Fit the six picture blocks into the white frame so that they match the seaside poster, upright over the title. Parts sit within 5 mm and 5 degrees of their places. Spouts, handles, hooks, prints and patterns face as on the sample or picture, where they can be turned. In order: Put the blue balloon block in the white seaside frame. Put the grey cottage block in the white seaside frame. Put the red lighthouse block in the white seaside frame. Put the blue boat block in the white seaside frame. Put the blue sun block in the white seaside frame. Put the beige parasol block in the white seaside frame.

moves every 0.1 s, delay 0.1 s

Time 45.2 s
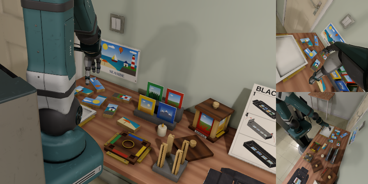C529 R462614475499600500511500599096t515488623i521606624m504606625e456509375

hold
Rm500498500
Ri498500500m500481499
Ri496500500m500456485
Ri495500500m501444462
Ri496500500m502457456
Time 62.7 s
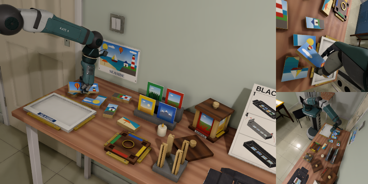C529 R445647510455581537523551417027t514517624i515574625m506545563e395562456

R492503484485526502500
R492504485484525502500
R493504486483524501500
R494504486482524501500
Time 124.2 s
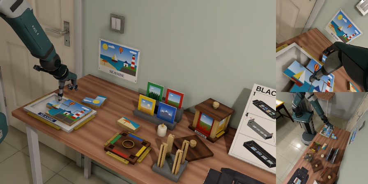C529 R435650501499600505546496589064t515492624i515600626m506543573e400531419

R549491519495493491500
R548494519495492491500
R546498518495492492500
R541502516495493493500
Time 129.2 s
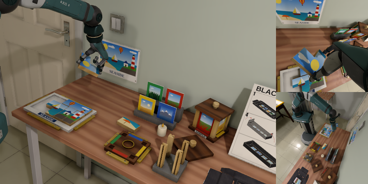C529 R456614501449586506585550518064t516492624i515598626m506545563e411534418

R492475490492525508500i500489502
R493482492493520506500
R495491495495512504500
R497497498498506502500
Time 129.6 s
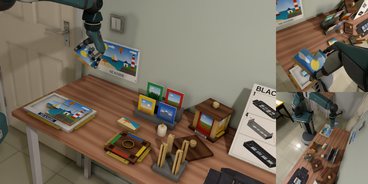C529 R453604497443580517579559482064t516493624i515599626m506545563e410533417

hold
R500500500
hold
hold
R500500499500500500500
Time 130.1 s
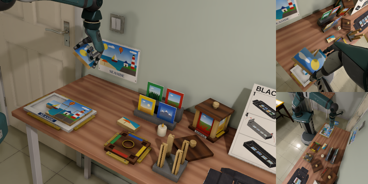C529 R452603497443580518577560477064t516493624i515600626m506545563e410533417

hold
B500500494
R500499500 B500500482
B500500468
R502499499 B500500457
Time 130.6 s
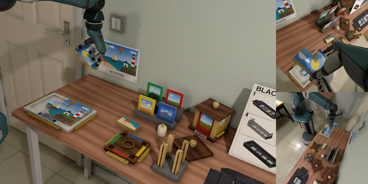C529 R455603495443580519576560475064t516493624i515600626m506545563e411533416

B500500446
R501500499 B500500437
B500500430
B500500426
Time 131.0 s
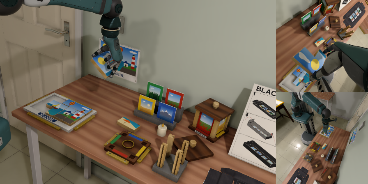C529 R476603476448580529570560462064t516493624i515600626m506545563e417533408

R500499499 B500500423
B500500423
B500500425
B500500428
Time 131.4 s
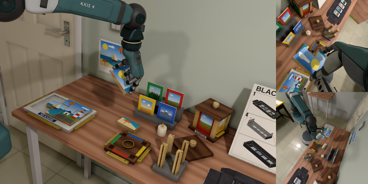C529 R494603451454580539561560449064t516494624i515600626m506545563e424533395

B500500434
B500500442
B500500453
R499500501 B500500464
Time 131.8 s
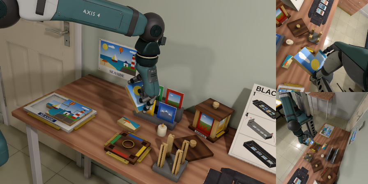C529 R508603421464580548549560437064t516494624i515600626m506545563e427533382

B500500476
B500500489
R499499502 B495500502
B486500513
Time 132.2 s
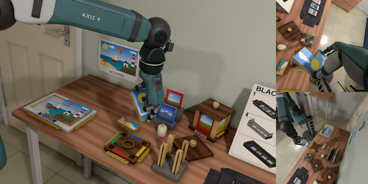C529 R511603412467580550545560434063t516494624i515600626m506545563e428533377

R499499502 B473499523
R499499502 B461499533
B451498540
R498499502 B444498547
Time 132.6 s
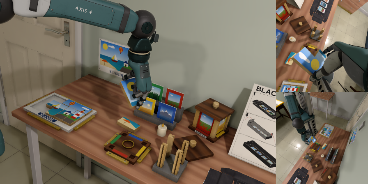C529 R500603434463580547550560438063t516494624i515600626m506545563e421533390

B438497552
B435497554
B434497555
B436497553
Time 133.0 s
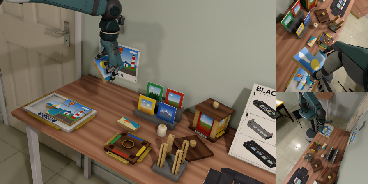C529 R471603476456580541559560446063t516494624i515600626m506545563e401533418

R500500499 B440497550
B446497544
B455498536
B466499527
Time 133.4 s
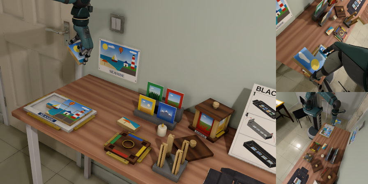C529 R439603510451580534566560455063t516494624i515600626m506545563e377533444

R502499497 B477499518
R503500497 B489499509
hold
R502500498
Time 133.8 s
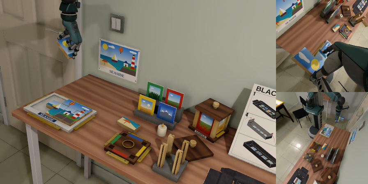C529 R427603519449580532568560458063t516494624i515600626m506545563e366533453

hold
hold
hold
hold
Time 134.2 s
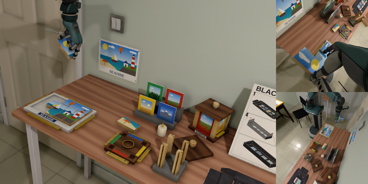C529 R428603519449580532568560458063t516494624i515600626m506545563e367533452

R499499499500502501500 B500500500
R497500498499506502500
R494506496497512504500t499513503i500487503
R491514494494518506500
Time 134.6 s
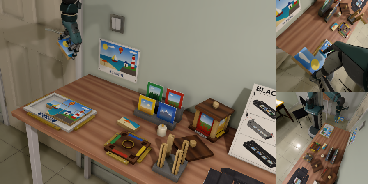C529 R427603518450580534564560453063t516494624i515600626m506545563e367533452

R489520493492522506500
R488524492491524506500
R487526492490525506500
R487527492488525505500
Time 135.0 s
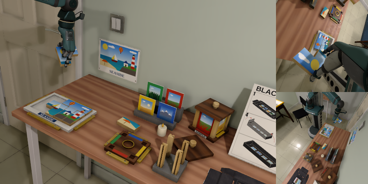C529 R423612516455580540539558429064t515493625i515599626m506545563e367534454

R487527493488525504500
R487528493487524503500
R486528494486524503500
R487529494485524502500
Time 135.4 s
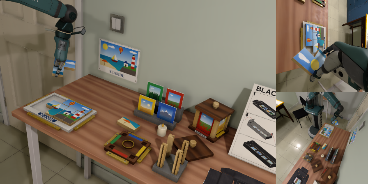C529 R418625512466585539506544410064t515493625i515599626m506545563e369538457

R487530494484523501500
R486530494484522500500
R486531495483521499500
R487533496482521498500
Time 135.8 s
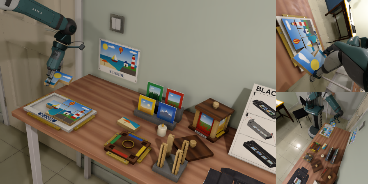C529 R413638509477593528475522406064t515493625i515599626m506545563e371545463

R488534496483519497500
R490532497485515497500
R494524497490509498500
R498517498496504499500
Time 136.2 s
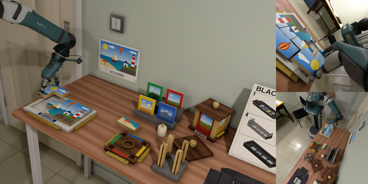C529 R408652507486599509452501412064t515493625i515599626m506545563e373556470

R499508499
R500502500
hold
hold
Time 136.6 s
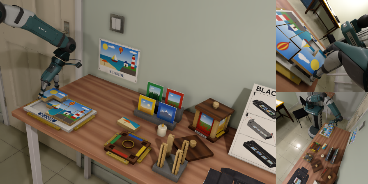C529 R408655507486599508450500413064t515493625i515599626m506545563e374560471

R500500502502498499500
R500500504504497499500
R500502503t501513502
R500504501501499500500
